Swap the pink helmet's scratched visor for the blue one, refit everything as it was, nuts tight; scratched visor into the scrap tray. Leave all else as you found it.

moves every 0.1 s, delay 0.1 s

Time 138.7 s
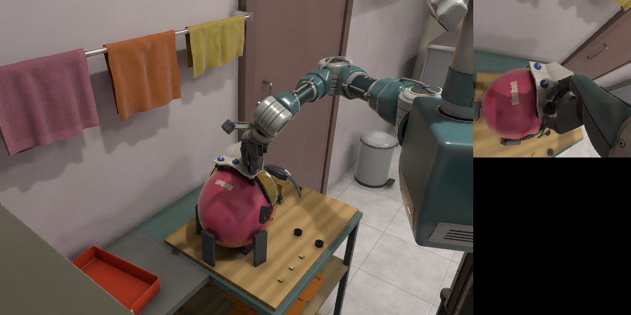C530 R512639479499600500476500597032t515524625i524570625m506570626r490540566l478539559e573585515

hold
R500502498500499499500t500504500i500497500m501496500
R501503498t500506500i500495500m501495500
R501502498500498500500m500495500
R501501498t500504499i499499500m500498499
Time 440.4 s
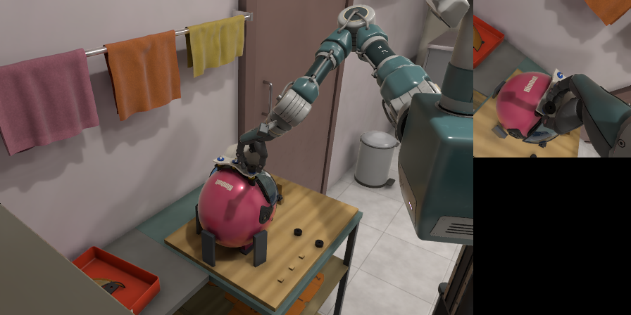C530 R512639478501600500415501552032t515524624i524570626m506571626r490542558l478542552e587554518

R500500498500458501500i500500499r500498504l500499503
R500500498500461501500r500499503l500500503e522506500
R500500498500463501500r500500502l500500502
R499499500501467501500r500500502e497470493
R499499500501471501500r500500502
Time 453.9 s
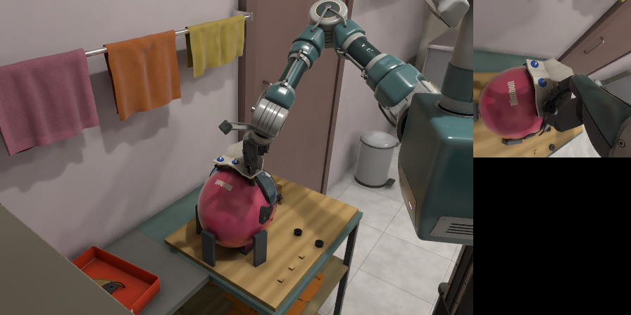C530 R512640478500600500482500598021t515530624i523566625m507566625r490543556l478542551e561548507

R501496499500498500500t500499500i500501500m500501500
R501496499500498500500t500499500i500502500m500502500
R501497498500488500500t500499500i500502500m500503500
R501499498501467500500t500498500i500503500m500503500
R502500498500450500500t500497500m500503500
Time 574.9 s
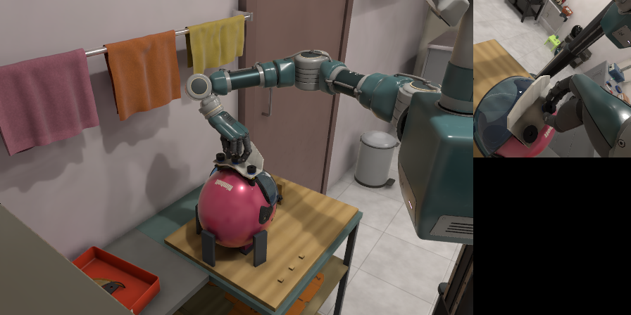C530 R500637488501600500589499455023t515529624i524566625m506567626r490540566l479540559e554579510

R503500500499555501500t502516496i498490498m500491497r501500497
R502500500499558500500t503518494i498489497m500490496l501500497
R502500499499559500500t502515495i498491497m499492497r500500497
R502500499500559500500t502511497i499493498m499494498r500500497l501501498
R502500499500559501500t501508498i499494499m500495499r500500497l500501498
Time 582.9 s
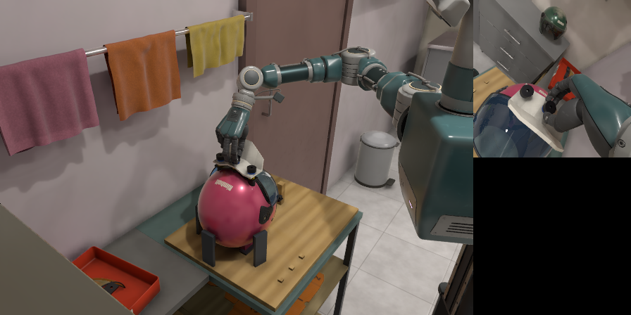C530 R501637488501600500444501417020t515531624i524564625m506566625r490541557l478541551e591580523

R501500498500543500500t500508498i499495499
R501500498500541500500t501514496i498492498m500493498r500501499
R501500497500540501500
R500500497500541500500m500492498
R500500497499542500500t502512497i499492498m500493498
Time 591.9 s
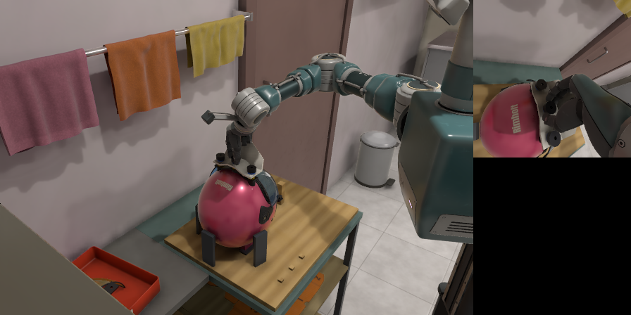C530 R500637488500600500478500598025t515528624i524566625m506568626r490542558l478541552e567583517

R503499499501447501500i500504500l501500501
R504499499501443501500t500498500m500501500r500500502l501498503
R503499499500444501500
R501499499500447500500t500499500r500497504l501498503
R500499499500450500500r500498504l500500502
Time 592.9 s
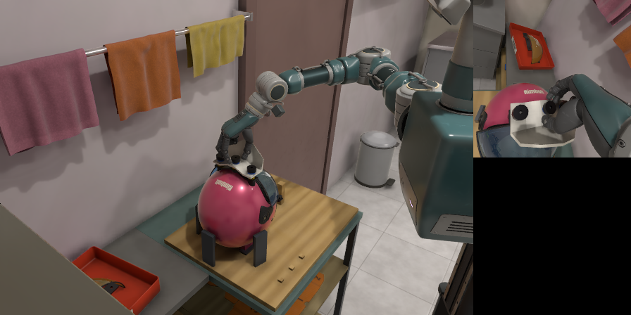C530 R501637488501600501406501465032t515524624i524570626m506571625r490541565l479538558e600580523

R501499499500456500500
R501499499501452500500
R500499499501448500500e463500497
R500499499500445500500
R500498499500443500500
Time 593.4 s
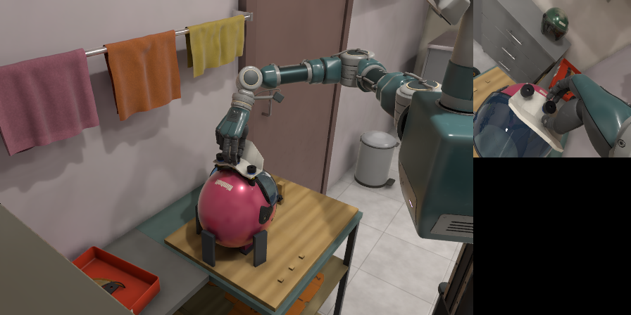C530 R501637489500600501462501407032t515524624i524570626m506571625r490540566l478539559e589582522

R501500498500442500500e449503486
R500499499501442500500
R500499499502442500500
R501500499502442500500e457498480
R501500498502442500500e462493480
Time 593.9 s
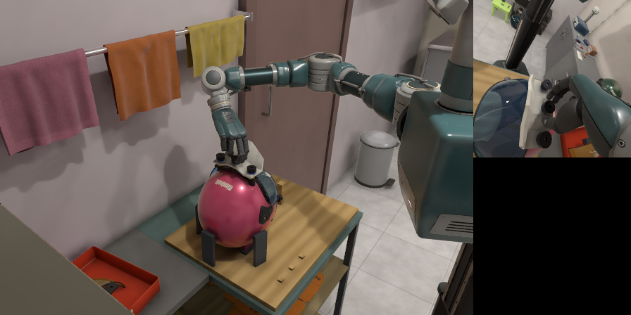C530 R501637489500600500559500419032t515524624i524570626m506571625r490540566l478539559e565583515

R500499499501454499500e472489484
R501499499501475499500
hold
R502499500
hold
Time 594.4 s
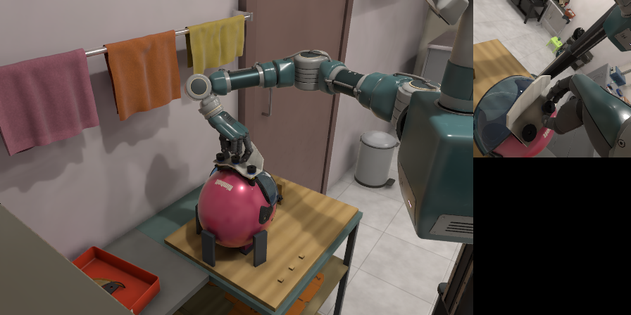C530 R500637489500600500591500459032t515524624i524570626m506571625r490540566l478539559e554579510

hold
R500501498t500503500i500497500m500498500
R501501498501501500500t500505500i500494500m500496500
R501501499500502500500t500505500m500496500
R501500499500502500500t500505500i500495500m500496500
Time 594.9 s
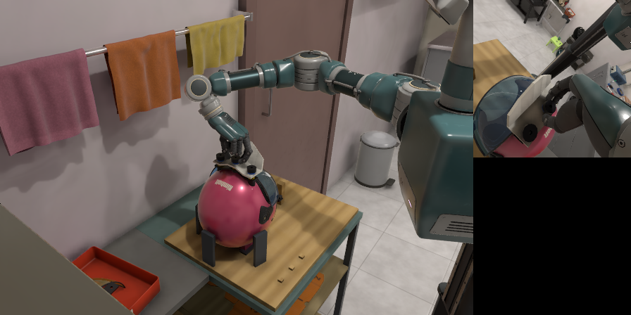C530 R500638489500600500591500459025t515527624i524567626m506568625r490540566l478539559e554580509

R501500499500502500500i499499500m500499500
R501499499500505501500t501507498i499495499m500497499r500500499l500501499
R501500499500521501500t501516495i498491497m500493497r500500497l501501498
R502500499500539500500t502522492i498487496m499489496l501501497e520501512
R502500499500549500500r500500497
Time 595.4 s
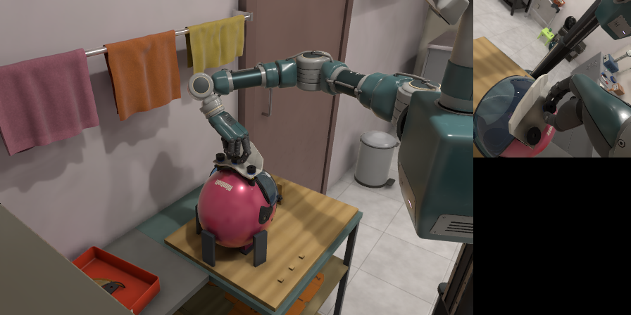C530 R500638488500600500581500441020t515531624i524564625m506566625r490540564l479539558e556580511

R503499499500551500500t503521492i498487496m500488496r500500497l500500498
R502499499499552501500r500500497l500500498
R502499499499552501500r500500497l500500498
R502499498500551501500r500500497l501501498e546496515
R501499498500549500500
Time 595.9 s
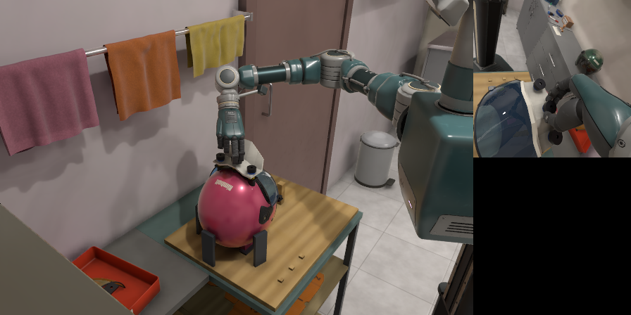C530 R501638489500600500503500400019t515531624i524564625m507566625r490540560l479540554e574581519

R501499498499539501500m499489496r500501498l500501498
R501499498499526501500
R500499499500513501500t502520493i498488496l500501498
R500499499r499501499l500501499
hold
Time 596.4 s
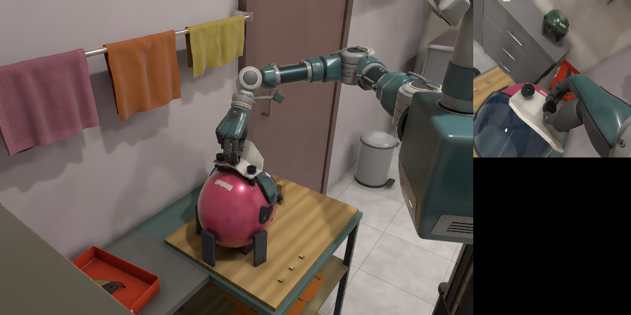C530 R501638488500600500454500411019t515531624i524564625m506566625r490541557l479542551e589580522

hold
R501499499500510500500t502523492i498487496m499488496r500502499
R501499498500521500500t503524491i498486496m499488495
R502499498500527500500
R501499498500525500500
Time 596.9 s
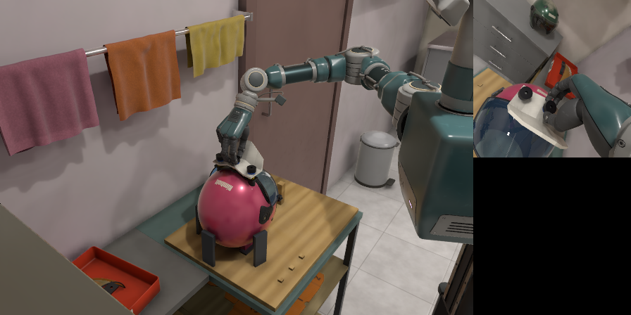C530 R502638488500600500438500421018t515531624i524563626m506565625r490543556l478542551e592580523

R501499498500516500500t502523492i498488496
Rt502522492m500489496
Rt502521493i498489496m500490496
Rt503520493i498490496m500491496
R501499498500502500500t502518494i498491497
R501499498500511500500m500491497
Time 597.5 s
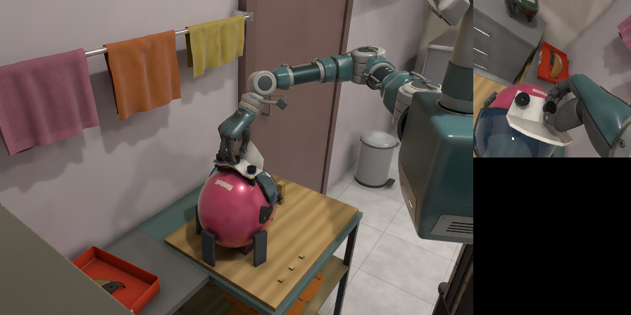C530 R502638488500600500424500435019t514531624i524563625m506565625r490543556l478542551e597580523

R501499498500521500500t503521493i498490497m500490496
R501499498500526500500
R500499497500525501500t503522492i498489496
R500499498500516501500
R500499498m499489496
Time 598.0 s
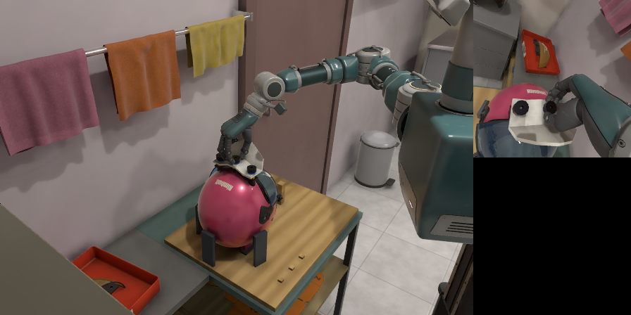C530 R502638488500600500407500462019t514531624i524563625m506565625r490543556l478542551e600580523

Rt505523492
hold
R500499499500502500500
R500499498500510500500
R501499498500518500500
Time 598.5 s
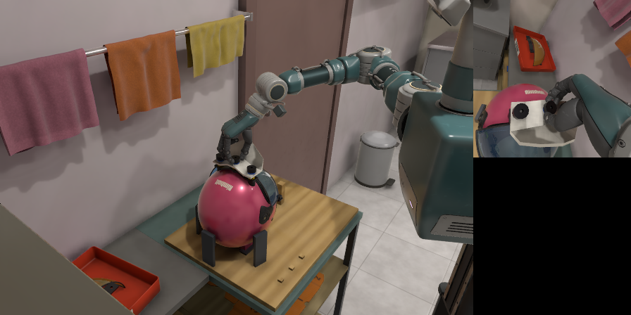C530 R501638488500600500405500468018t514531624i524563625m506565625r490543556l478542551e601580523

R500499498500522500500
R500499498500521500500
R500499497500514500500
hold
hold
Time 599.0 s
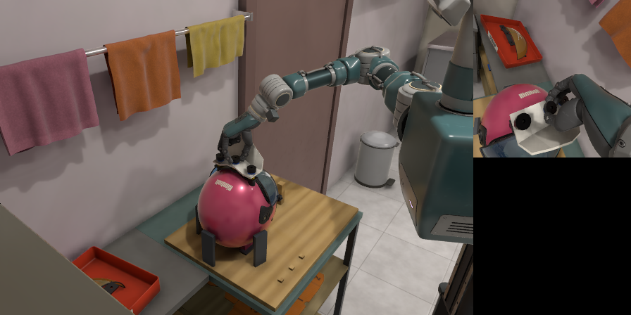C530 R501638487500600500400500499018t513531624i524562625m506566625r490543556l478542551e600580523

hold
R501499499500508500500
R500499498500516500500
R500499498500521500500t507522492m500488495
R500499498500520500500
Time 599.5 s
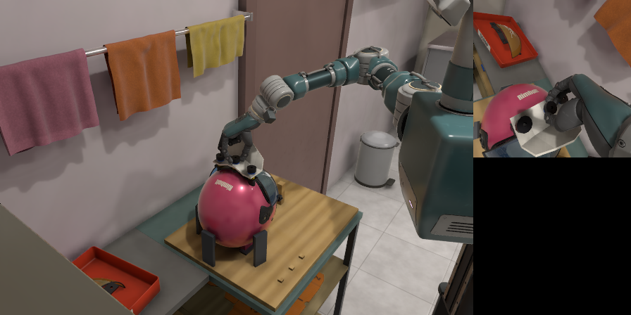C530 R501638487500600500400500510018t512531624i524562625m506566625r490543556l478542551e598580523

R500499498500513500500
hold
hold
hold
R501499498500507500500t509522492i498491497
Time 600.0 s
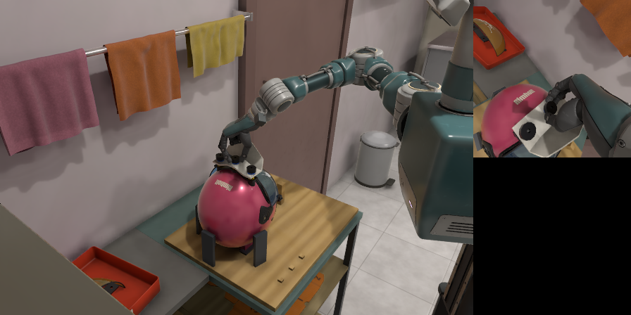C530 R501638487500600500404500528018t512531624i524562625m506566625r490543556l478542551e595581523

R500499498500514500500
R500499498500517500500
R500499498500516500500
R500499498500511500500t510523492m499487494
R501499499
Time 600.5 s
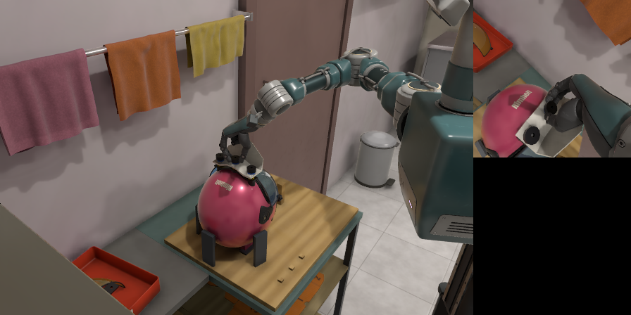C530 R501638487500600500412500547018t512531624i523562625m506566625r490543556l478542551e591581523

hold
hold
Rt511523491
hold
R500499498500505500500
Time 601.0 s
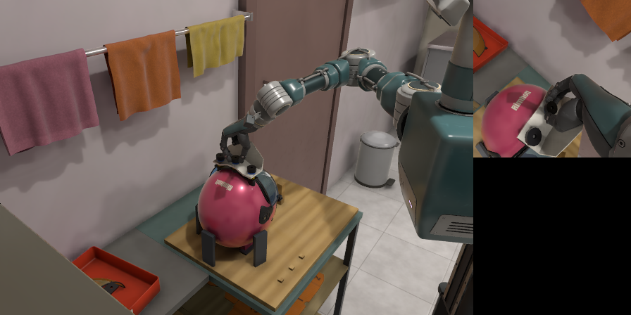C530 R501638487500600500413500550018t512531624i523562625m506566625r490543556l478542551e590581523

R500499498500513500500t512524491i499490497m499486494
R500499498500515500500t512525491m499485494
Ri498490497
Ri498491497
Rt511523491i498492497m500486494
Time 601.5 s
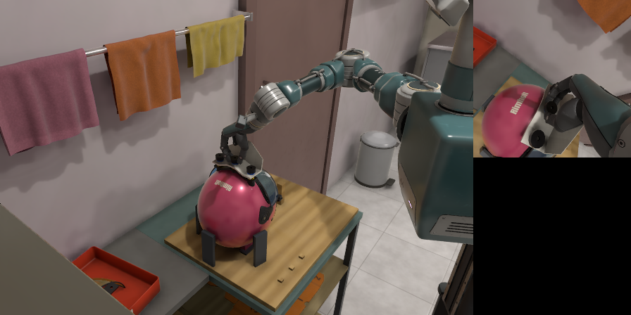C530 R500638487500600500421500562018t513531624i524561625m505566625r490543556l478542551e586582522

Rt511522492m500487494
Rt511521493m500487495
R501499498500503500500i498493498
R500499499500509500500
R500499499500515500500
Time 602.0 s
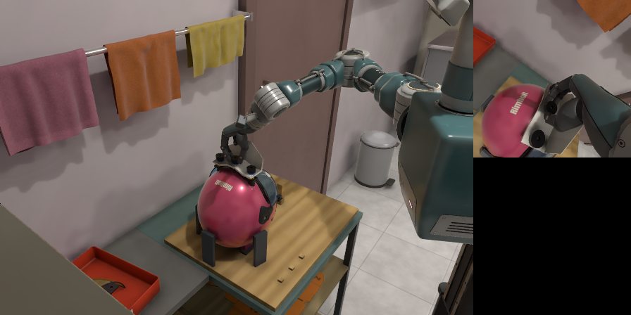C530 R501638487500600500423500564018t513531624i525561625m506567625r490543556l478542551e586582522

R500499498501512501500
Rt512519493m500488495
hold
Rt512518494i498494498
Rt512520493i497493497
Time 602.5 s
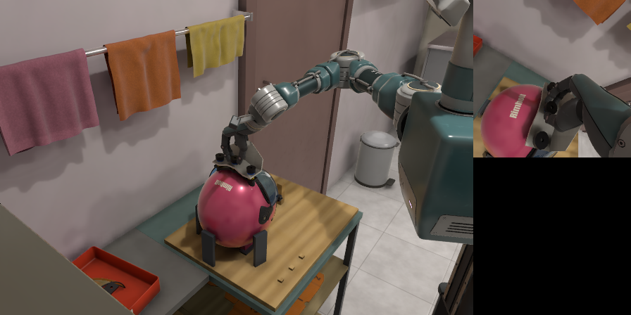C530 R500638487500600501431499572018t513531624i525561625m506566625r490543556l478542551e582582521

hold
Rt506510497i499496499m500493498
R501499499500501500500t501500500i501500500m500499500
Rt500499500i501501500m500501500
Rt501499500i500502500m500501500
Rt501499500i500503500m500502500
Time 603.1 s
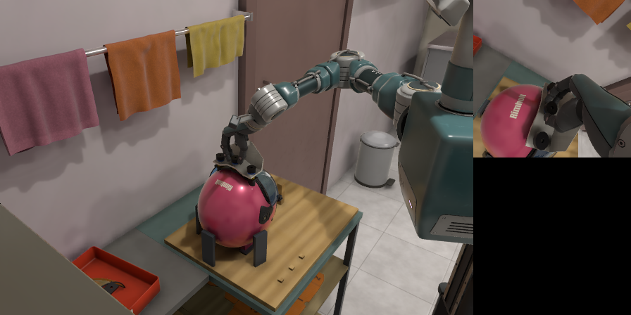C530 R500638487500600501431499573022t512529624i525562625m505568625r490543556l478542551e582582521

Rt501498500i500503500m500502500
Rt501491500i500510500m500509499r500498504l500498502
Rt501486500i499515500m500513500r500499503l500499503
Rt501483500i499518500m501517500r500498506l501498505
Rt501485500i499515500m501513500r500499505l500499504
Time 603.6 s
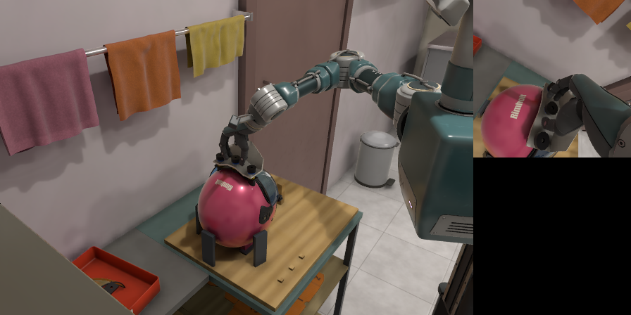C530 R500638487500600501432499573046t514517624i524576625m506580625r490542559l478541554e582582521

Rt501491500m501507500r500500504l500500503
Rm500501500r500500502l500500502
Rr500500502
Rt500498500l501500501
Rr500500502l501500501
Rr500499501
R501496498l500499501
R501490498t500498500
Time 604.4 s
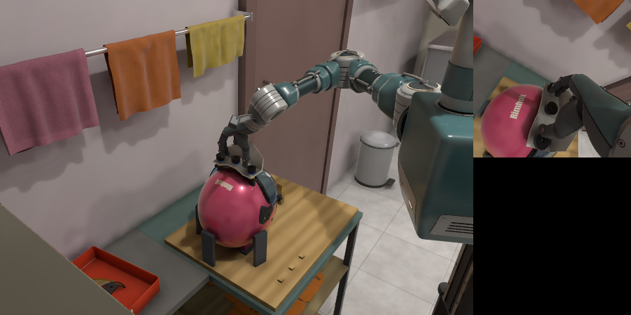C530 R500638487500600501432499573067t515507624i524588625m506589625r490541566l479540559e582582521

R501480498
R501470499
R504460496500498500500t500501500
R509455492500493500500
R515458487500488500500
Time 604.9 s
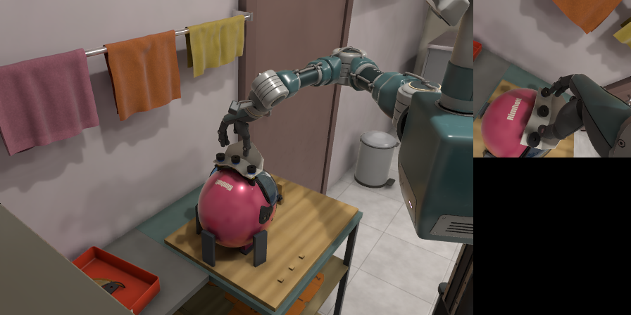C530 R501626487500600500431500572068t515505624i524588625m506589625r490540566l478539560e582580521

R519467484500485500500
R521476482500483499500
R522481482500482499500
R519485483500484500500
R515489487500487500500
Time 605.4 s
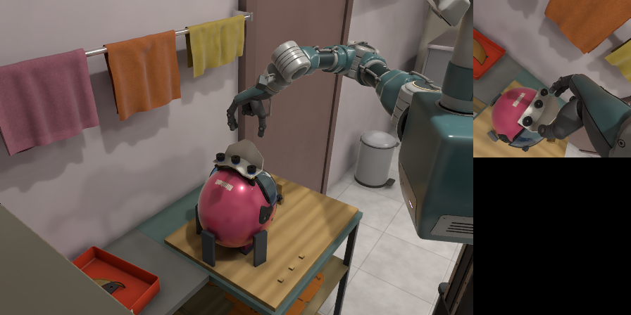C530 R510610479500600500415500552068t515506624i524588625m506589625r490540566l478539560e590576523

R509493492500492500500
R504497495
hold
hold
hold
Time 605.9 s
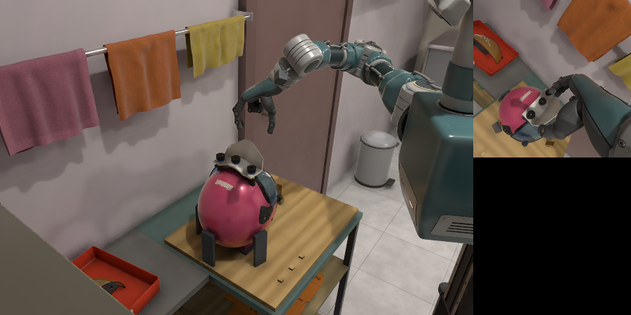C530 R513607476500600500409500541068t515506624i524588625m506589625r490540566l478539560e594576523

hold
hold
hold
hold
hold
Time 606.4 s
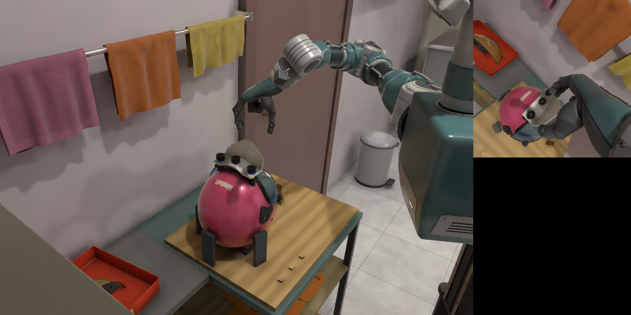C530 R513607476500600500409500541068t515506624i524588625m506589625r490540566l478539560e594576523

hold
hold
hold
hold
hold
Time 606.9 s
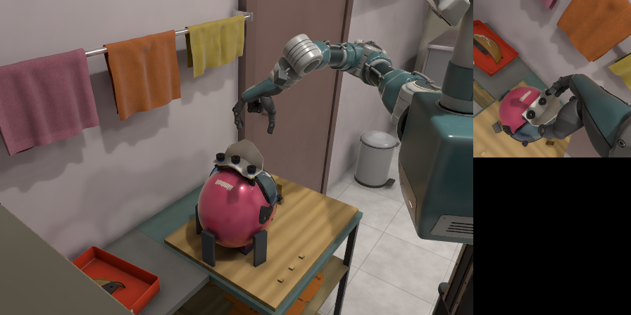C530 R513607476500600500409500541068t515506624i524588625m506589625r490540566l478539560e594576523

done
